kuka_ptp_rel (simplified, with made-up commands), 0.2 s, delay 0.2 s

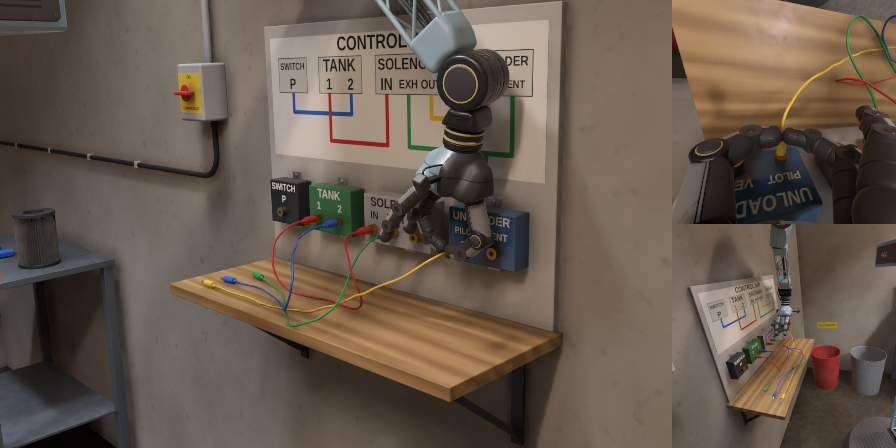R joints 24 76 -34 87 -108 -50 11, 573 -465 126, 12 21 -97, 29 93 24, 0, tips 0 -15 158, 30 101 173, 0 8 161, -30 100 173. Torso joints 861. Camera -526 -886 433, 85 48 -21, 48 -88 -3

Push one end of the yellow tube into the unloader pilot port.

PTP_REL {A1 -0.04, A2 0.16, A3 -0.12, A4 -0.55, A5 -0.20, A6 -0.25, A7 0.52}
SET_index({index_x 0.0, index_y -1.4, index_z 0.5})
SET_middle({middle_x 0.0, middle_y -0.9, middle_z -0.9})
SET_ring({ring_x 0.0, ring_y -0.9, ring_z 0.7})
